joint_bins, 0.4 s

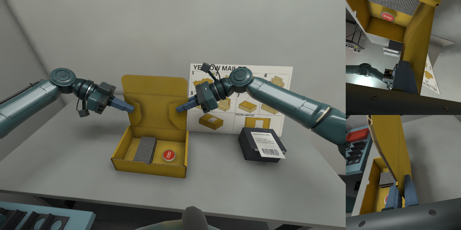R joints 77 28 -75 79 126 -58 -57, 519 35 185, -9 86 -50, 100 9 -2, 6. L joints 55 60 -48 91 126 -71 117, 495 209 182, 9 -86 -50, 99 12 -2, 0. Torso joints 340. Base. Head 7 39. Camera 114 11 479, 77 10 -63, 12 -99 0

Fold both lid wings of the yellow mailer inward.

128 128 128 128 128 128 128 0 133 127 129 103 137 101 104 0 127 128 128 128 128 128
